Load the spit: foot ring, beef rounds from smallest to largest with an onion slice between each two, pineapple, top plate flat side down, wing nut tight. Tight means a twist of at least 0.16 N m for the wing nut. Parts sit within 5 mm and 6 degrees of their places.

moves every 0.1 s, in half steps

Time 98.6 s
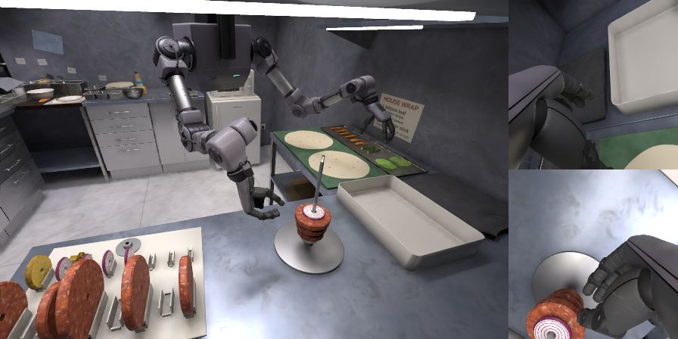C530 R515603377588545516458588478017t515531625i522562625m505563626r489540561l472539554e449582447 L633596493500600500437500578096t515512623i526395624m505394625r484394622l460398603e563584560

R396480466490504517500t500499500i500501500m500501500r500500504l500499504
R393482466489504519500t500496500i500504500m500504500r500500503l500499504
R393482466486504519500t500498500i500502500m500501500l500499502
R396486466486506519500t500497500i500504500m500503500
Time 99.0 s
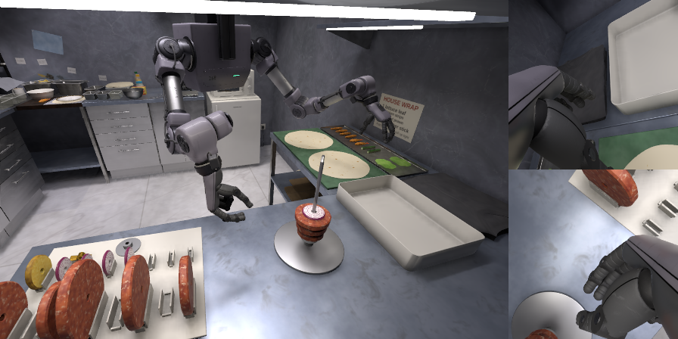C530 R493599370581558509446580472023t515528624i522566625m505566626r489540565l473538559e436583443 L632596493500600500437500578096t515512623i526395624m505394625r484394622l460398603e563584560

R394486465487506521500
R393488466489506519500
R393488466486506519500
R395492467487508521500
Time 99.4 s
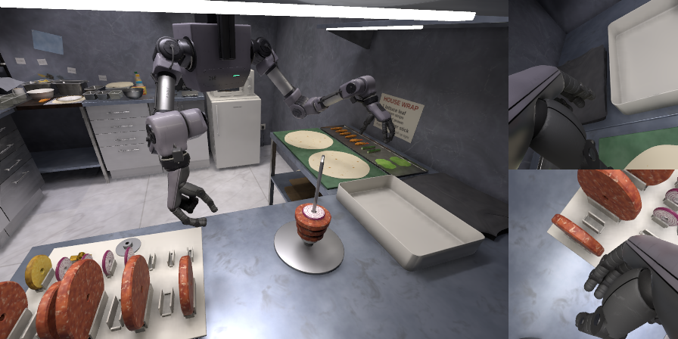C530 R470597362573569499435569468026t515526625i522568625m505568626r489540566l473538559e422582440 L632596493500600500437500578096t515512623i526395624m505394625r484394622l460398603e563584560

R393494466487508521500
R394496465487508521500
R393498466487508521500
R393500466487508521500
